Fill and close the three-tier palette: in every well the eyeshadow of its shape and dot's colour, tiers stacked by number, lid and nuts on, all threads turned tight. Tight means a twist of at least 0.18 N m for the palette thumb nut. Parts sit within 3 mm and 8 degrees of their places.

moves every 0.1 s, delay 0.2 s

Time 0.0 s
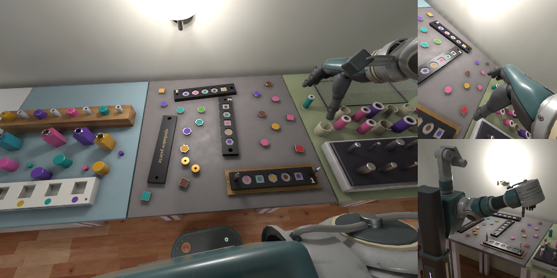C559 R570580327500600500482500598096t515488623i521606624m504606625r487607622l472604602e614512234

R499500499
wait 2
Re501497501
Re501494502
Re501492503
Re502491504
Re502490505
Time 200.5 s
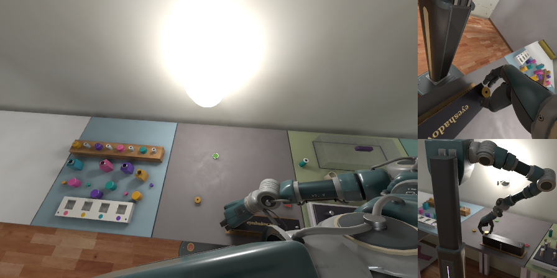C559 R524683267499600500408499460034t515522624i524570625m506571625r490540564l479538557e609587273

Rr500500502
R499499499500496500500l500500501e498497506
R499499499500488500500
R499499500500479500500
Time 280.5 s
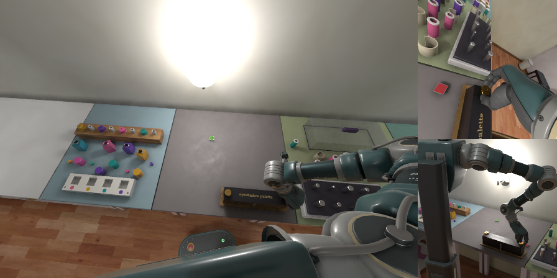C559 R580684289500600500586500448021t515530623i523565624m506566624r491540563l479539557e608579281

R500499497500555500500r499500497l500500498
R500500497500556499500t502512497r499500497l500500498
R499500497500556499500l500500498e509491489
R499499496500555500500r500501498l500501498
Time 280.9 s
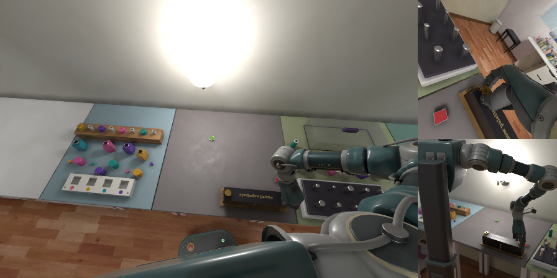C559 R580684289500600500529500404020t515529624i524565624m506565624r490540560l479540554e610577277

R499499497501555500500r500501498
R499500497501556500500l500501499
R498500497500556500500r500501499l500501499
R498500497500555500500i499498500
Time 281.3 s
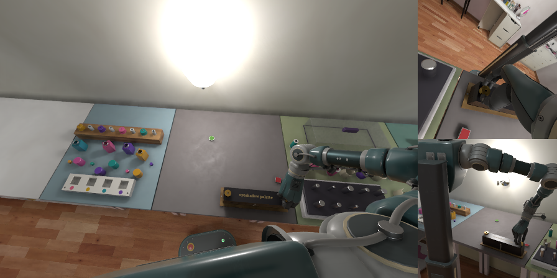C559 R580684289500600500453501412020t515529624i524564624m506565624r490541557l479541552e615573271

R498500497500555500500t503513497r500502499
R497500498501554500500
R497500498501549500500
R497499498500541500500t502510498m500497499
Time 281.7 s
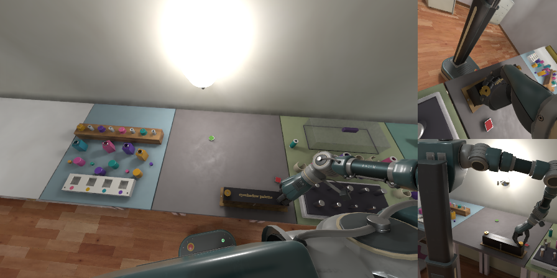C559 R579684290500600500405500469021t514529624i523564624m506564624r490542556l478542551e619567262

R497499498500532500500t501504499i500499500m500499500
R497500497500523500500t500499500i500501500m500501500
R497500497500513500500i500502500m500502500
Rt501499500i500503500m500502500
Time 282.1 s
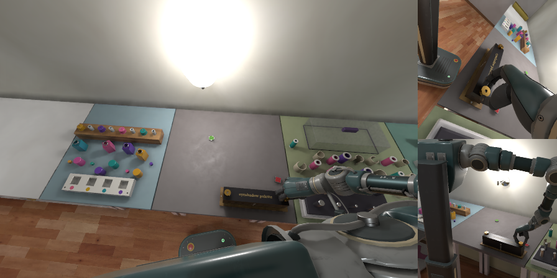C559 R579684290500600500401500515022t514527624i523564625m506565625r490542556l478542551e621563258

R499499500t501499500i500503500m500503500
Rt501498500
Rm500502500
hold
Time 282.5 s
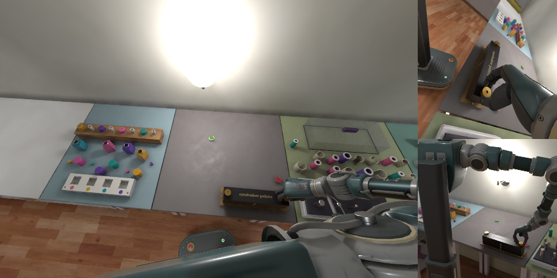C559 R579684289500600500402500519028t514525624i523567624m506568624r490542556l478542551e621562258

Rt500499500i500501500m500501500r500499502l500499501
R499499500i500502501m500502501r500498506l500499503
Rr500500505l500499503
Ri501502500r500499503l501498506
Ri501501500r500500502l500499503
Rr500500502l500500503
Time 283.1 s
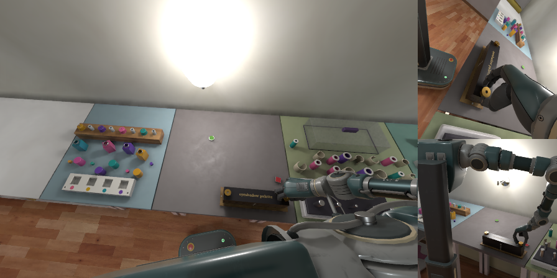C559 R579684290500600500402500520031t514524624i523570625m506570625r490541561l478540554e621562258

R499500500500496500500t501499500r500500502l500500502
R499500500500489500500r500500502
R499499500500480500500r500500502
R500499499500471500500r500500502l501500501
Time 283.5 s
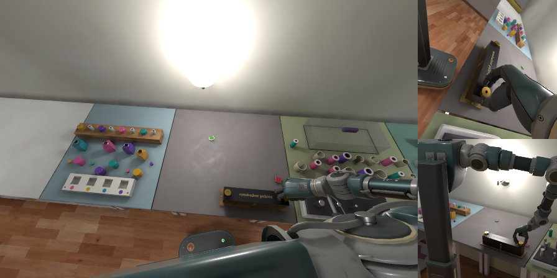C559 R579684290500600500402500518032t515524624i524571625m506570625r490541563l478540558e621563258

R499499499500461500500
R500500499500453500500r500499501
R500500500500448500500e490516522
R500500500499446500500
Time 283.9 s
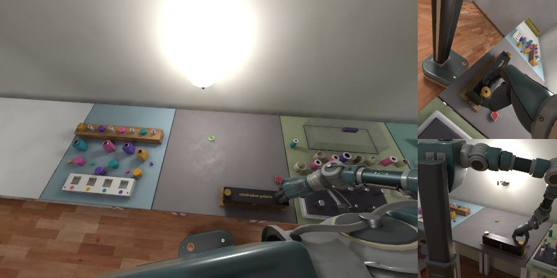C559 R579684290500600500402500479033t515523624i524570625m506570625r490541565l479539559e620566261

R499499500499445500500
R499499499499445500500
R499499498500446500500
R499500498499446500500
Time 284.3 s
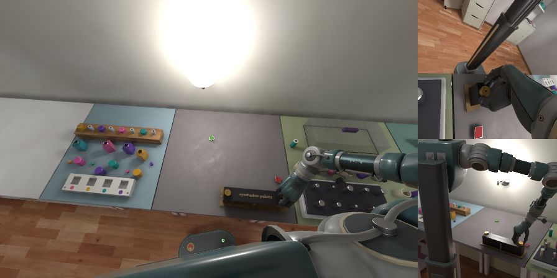C559 R580684290500600500451500413033t515523624i524570625m506570625r490540566l479539559e614574271

R499500499499445500500e489508517
R499500499499445500500
R498500499500446500500
R498500498500446500500
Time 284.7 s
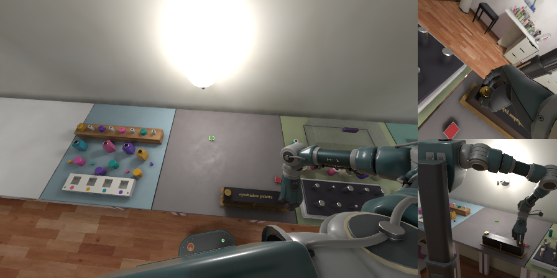C559 R580684290500600500526500404033t515523624i524570625m506570625r490540566l479539559e610577278

R498499498499449500500
R498499499499456500500e498500504
R499500500500465500500t500505500i500495500m500495500
R499500500500474500500t500511500i500490500
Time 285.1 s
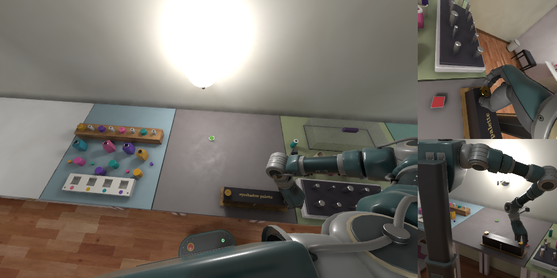C559 R580684289500600500580500440033t515523624i524570625m506570625r490540566l479539559e609579280

R499500498500488500500i500495500m500494500
R499500498500504500500t500501500i500495500m500494500
R500500498501519500500t500502499i499499499m500497499
R500500498500529500500t500508497i499496498m500495497r500501498l500500498
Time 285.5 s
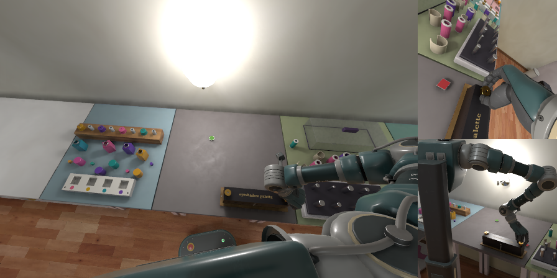C559 R580684290500600500597500474021t516529625i524564626m506567626r490540566l479539559e608579281

R499500498500539500500t501515496i498494498m500494497r500500497
R499499498500547499500t501515496l501500497
R499499498500552499500t501510498i499496500m500496499r500500497
R499499498500554500500i499495499r500500497l501500498e507493492
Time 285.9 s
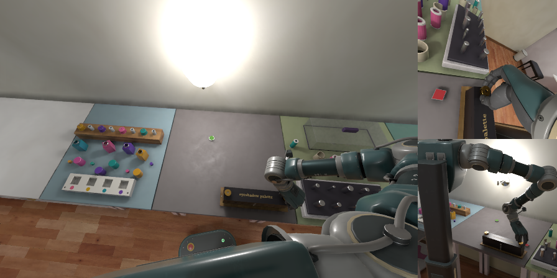C559 R580684289500600500575500434020t515529624i524564625m507565625r490540564l479539558e609579279

R499499498501555500500t501510497l500500498
R499499498501554500500t501512497i499494498m499495498r500500497l500500498
R498500498500554500500t501510497i499495498m499496498l500500498
R498499498500554500500t502511497r499500497l500501498
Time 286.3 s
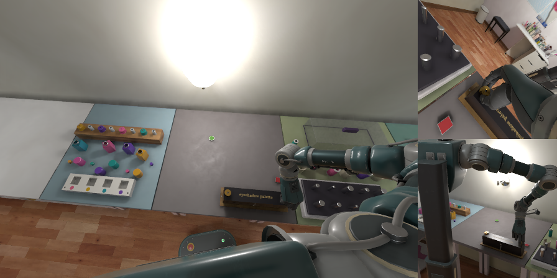C559 R580684289500600500507500400020t515529624i524564625m507565625r491540561l479539555e612576275

R498499498500554500500t502512497r499501498l500501498
R498499498501553500500t502514496i499494498m500495498
R497499498501554500500t502515496r500501499l500501498
R497499498501554500500r500501499
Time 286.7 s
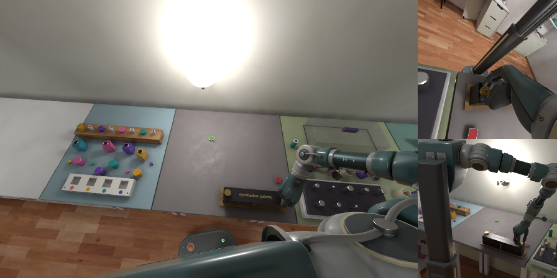C559 R580684289500600499436500423020t515528624i524563625m506564625r490540558l479540552e617571267

R497499499501550500500r500501499
R497499499501543500500i499494499r500501499
R497499499501535500500t501507498i499497499m500498499
R497499499500526500500t500499500i500499500m500499500r500499500
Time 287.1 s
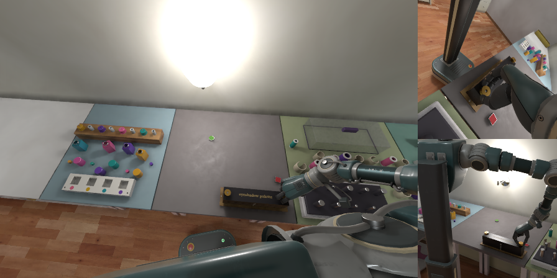C559 R580684290500600500401500486020t515529624i524563625m506564625r490542557l478541551e620565260

R498499499500516500500i500501500m500501500r500499501
R498499499500507500500t500499500i500502500m500502500
Rt501499500i500503500m500503500
Rt501498500i500503500m500503500
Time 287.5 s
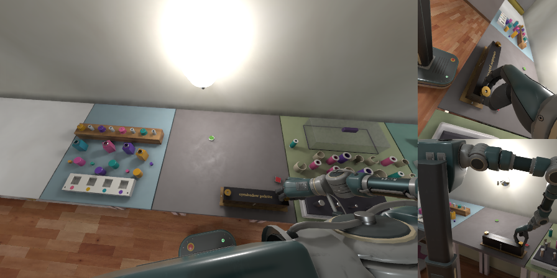C559 R580684290500600500402500519023t514526624i524564625m506565625r490541557l478541551e621563258

Rt501497500i500504500m500504500
Rt501497500
R499499499501499500500t500498500r500500501l500499501
R499499499500493500500i500502500r500499504l500499503
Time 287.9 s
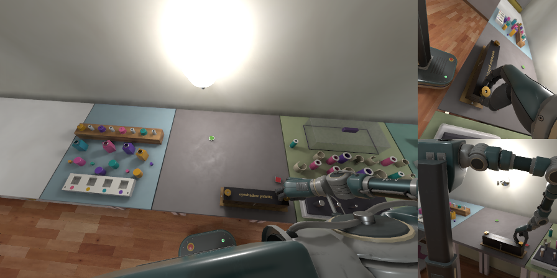C559 R579684290500600500402500519029t515524624i524568625m506569625r490541557l478541551e621563258

R499499499500485500500m500501500l501498506
R499500500500475501500r500500506
R500500500500467500500l500500503
R499500499500457500500r500501503l500500503e493514517
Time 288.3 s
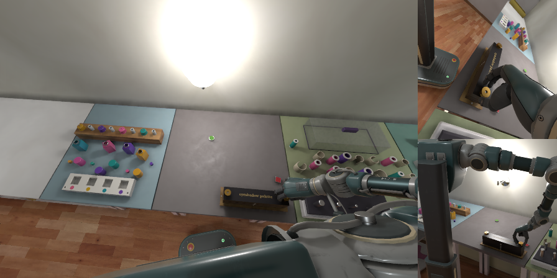C559 R579684290500600500400500505033t515522624i524570625m506570625r490540561l479539555e621564259

R499499499500450500500r500500502l500500502
R500499500499447500500r500500502
R500500499499446500500l500500501
R500500499499446500500
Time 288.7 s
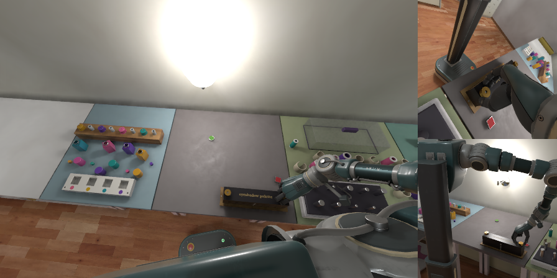C559 R579684290500600501411500454033t515522624i524570625m506571625r490541565l479539558e618568264

R499500499499446500500
R499499499500446500500
R498499499500446500500e488508519
R498500498499446500500
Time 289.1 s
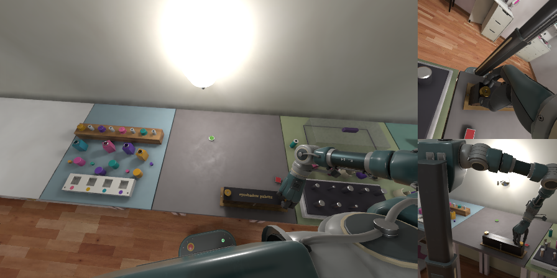C559 R580684289500600500468500405033t515522624i524570625m506571625r490540566l478539559e614575272

R498500499499446500500
R499500498499446500500
R499499499500448500500
R498499499500454500500
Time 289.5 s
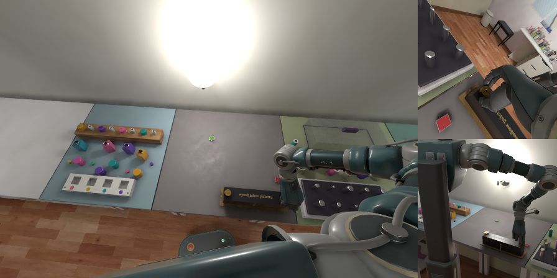C559 R580684289500600500551500414033t515522624i524570625m506571625r490540566l478539559e609578279

R498500499500461500500t500503500i500498500m501498500
R499500499500470500500t500509500i500493500m501493500
R499500499500479500500t500503499i500499500m501500500
R499500499500489500500t501511498i499496499m500496499r500500498l501500499
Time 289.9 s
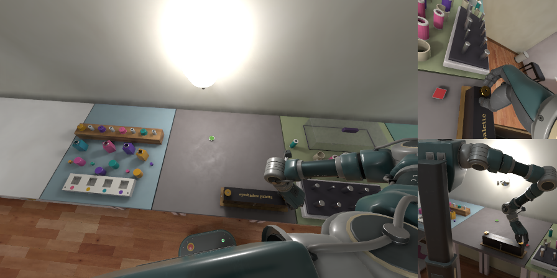C559 R580684290500600500592500460031t515524624i524569625m506570625r490540566l478539559e608580280

R499500498500496500500t502519494i498493498m499493497r500500497l501500497
Rt502526491i498488497m499488496
R500499498r500500497
R501499498500501500500i499488496m500489496r500500497l500500498
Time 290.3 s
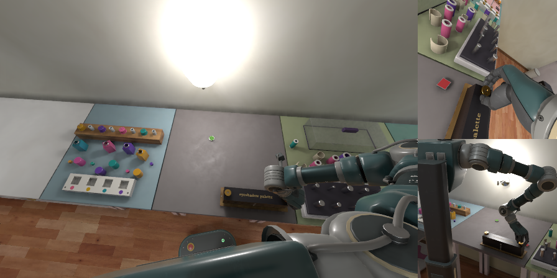C559 R580684290500600500597500474020t516530624i523565625m506566624r490540564l479539557e608580280

R500499498500508500500t503524491l501500498
R500499498500516500500r500500497l501501498e499498503
R500499498500526499500i498489497r500500497l500501498
R500499499500535499500
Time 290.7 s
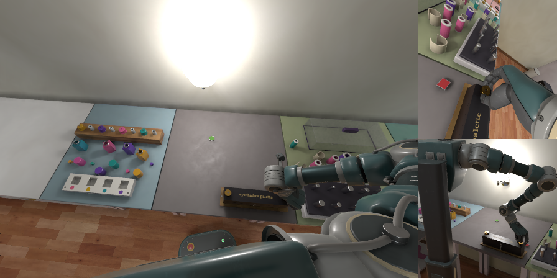C559 R580684289500600500595500468019t515530624i524564624m507564624r491540561l479539555e608579280

R500499498500545499500r499501497l500500498
R500499497501551500500
R500499497501545500500m499490496l500501498
R500499498500535500500
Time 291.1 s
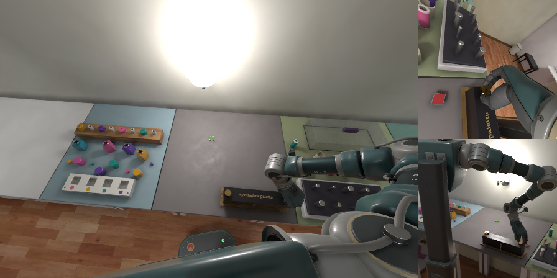C559 R580684289500600500566500425019t515530624i524564625m507565624r490541558l479540553e609579279

R499499498500529500500r500502499
R499500498500528500500
R499499498500528500500
R499499498500528500500
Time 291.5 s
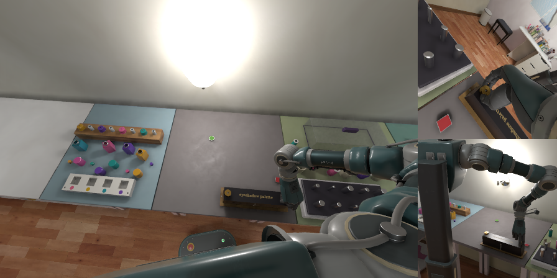C559 R580684289500600500522500402019t515530624i523564625m506564624r490542556l478541551e611577276

R499499497500528500500
R498499497500528500500
R498499498500528500500
R498499498500528500500
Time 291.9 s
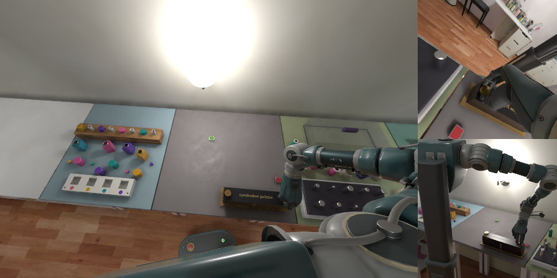C559 R580684289500600500483500401019t515530624i523565625m506564624r490543556l478541551e613575273

R498500498500527500500
R498499498500527500500
R498499498501528500500
R498499498501528500500
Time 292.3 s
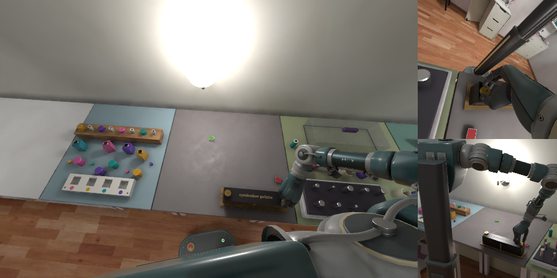C559 R580684289500600500447500415019t515530624i523564625m506564624r490543556l478541551e615573269

R497499498500528500500
R497499498500528500500
R497499498500528500500
R497499498501528500500
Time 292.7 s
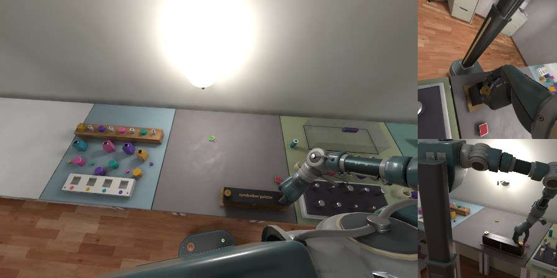C559 R580684290500600500419500442019t515530624i523564625m506564624r490543556l478541551e618570264

R497499499501527500500
R497499499500527500500
R496499499500528500500
R496499499501528500500
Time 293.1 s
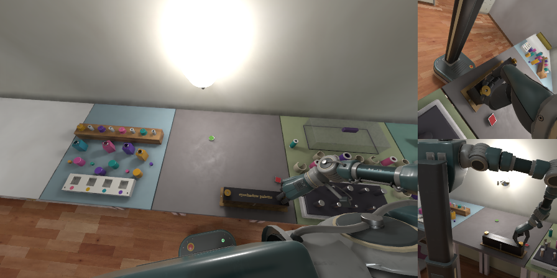C559 R580684290500600500403500476019t514530624i523564625m506564624r490543556l478541551e620566261

R496499499501525500500
R497499500500520500500
R497499500500512500500t507526491l500501500
hold
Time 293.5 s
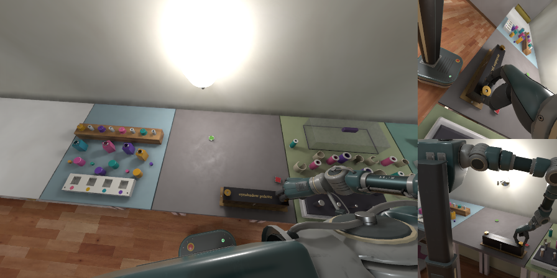C559 R580684290500600500401500512019t512529624i523562624m506565624r490543556l478541551e621563258

hold
hold
R497499501501501500500t503513496i499496498m500495498
R497499501500502500500t499500500i500499500m500499500
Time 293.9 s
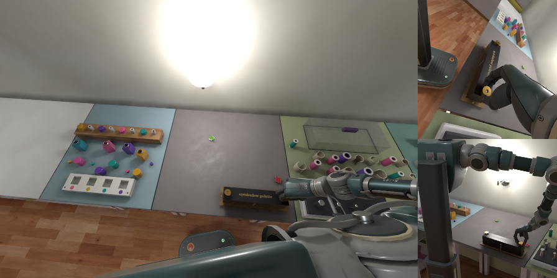C559 R580684289500600500402500519018t514530624i523562624m506565624r490543556l478542551e621563258

Rt500499500i500501500m500501500
Rt500499500i500502500m500502500
Rt500499500i500503500m500503500
Rt500499499i500503500m500503500
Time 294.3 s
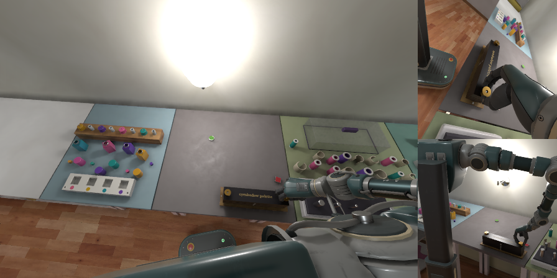C559 R580684290500600499402500521022t513527624i523563624m507566624r490543556l478542551e621563258

Rt500498499i500504500
Rt500498499
R499499500501499500500
R499499500501492500500
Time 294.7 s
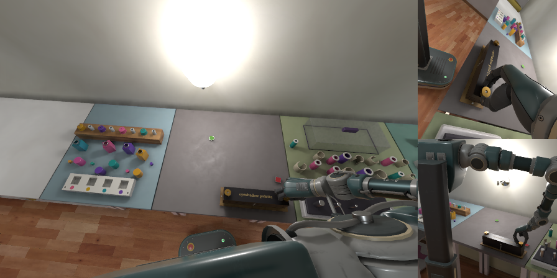C559 R579684290500600500402500521028t513525623i523566624m507569624r490543556l478542551e621563258

R499499500500484500500
R499499500500474500500
R499500499500466500500
R499500499499456500500e493514517
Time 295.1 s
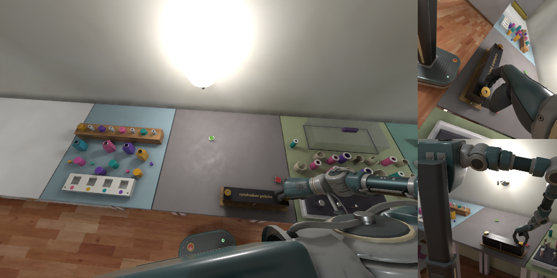C559 R579684290500600501400500500030t513523623i523567624m507569624r490543556l478542551e621564259

R500499499499449500500
R500499501499445500500r500499501l500499501
R500500499499446500500t501500501i500501501m500501501r500498503l501498503
R500500500500451500500i500502501r500497503l500499502
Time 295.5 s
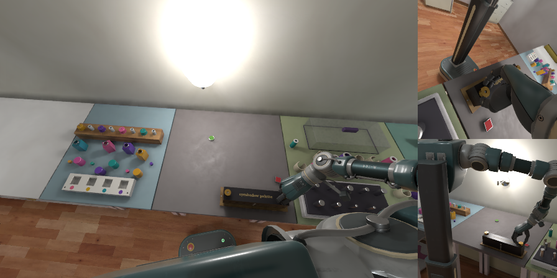C559 R579684290500600500417500445030t513523623i523567624m507569624r490543556l478542551e618568264

R499499499500459500500i500501501m500499501r500498509l501498508
R499499499499469500500t501506500i500496500m500495500
R499499499499478500500t501510500
R499500499500488500500t501506500i500495500m500495500r500501502
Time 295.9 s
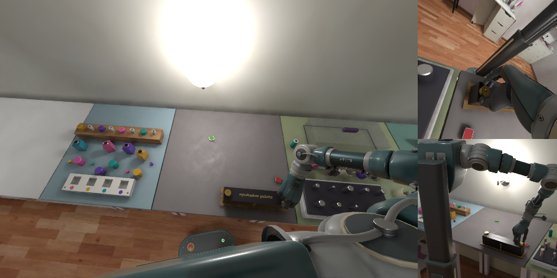C559 R580684290500600500472500404029t514524624i523568625m507568625r490539564l479539558e614575272

Rt500498500i500496500m500495500
R498500498500499500500t500501500i500501500m500499500
Rt500512497i500497499m499496498r500500498l500500499e499498503
Rt502523493i499492497m499493496r500500497l500500497
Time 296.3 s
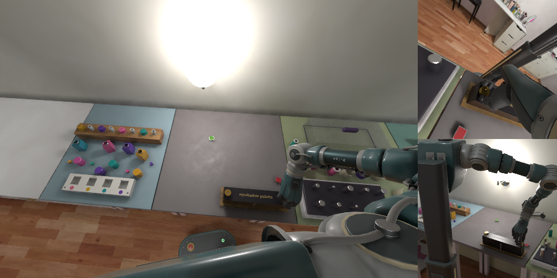C559 R580684290500600500482500402023t515526624i523564625m507564626r490540566l479539560e613576273

Rt502529489i499488496m499489495l501500497
R499499498t502526490i498488496r500500497
R499499498500502500500m500488495r500500497l501501497
R499499497500508500500t501525491
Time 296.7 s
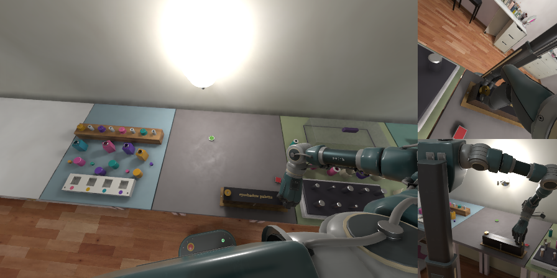C559 R580684290500600500483500402018t516530624i524563625m506564625r490540563l479539557e613575274

R498499497500515500500r500500497
R498499498500521500500r500500497l500500498
R498499498500525500500
R497499498500527500500m499487495r500501497l500500498
